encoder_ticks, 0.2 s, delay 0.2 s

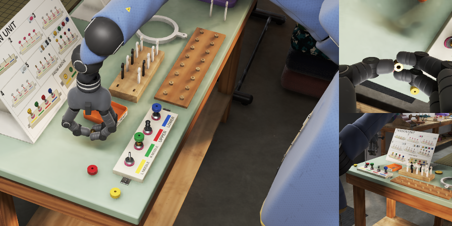R joints 122 -6 -108 94 -66 30 -25, 641 273 954, 1 0 -100, -81 -59 -1, 0, tips 0 -13 158, 15 11 160, -15 8 159. Torso joints 543. Base. Camera -86 1071 2071, 37 -62 -69, -82 -56 6
3436,1980,819,3118,1296,2385,1766,0,0,-13,158,15,11,160,-15,8,159,543,0,0,2048

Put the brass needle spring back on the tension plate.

3455,2004,878,3243,1294,2370,1876,0,0,-10,156,15,8,158,-15,7,159,543,0,0,2048
